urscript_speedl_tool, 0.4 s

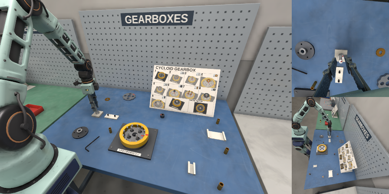R -346 513 694, 0 100 0, -8 0 100, 30. Base. Camera 584, -2 54 84, 100 3 0

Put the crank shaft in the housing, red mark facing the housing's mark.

speedl(in_tool([0.000, 0.000, 0.001, 0.00, 0.00, 0.00]), a=5)
rq_move(255)
set_base([0.000, 0.000, 0.000])
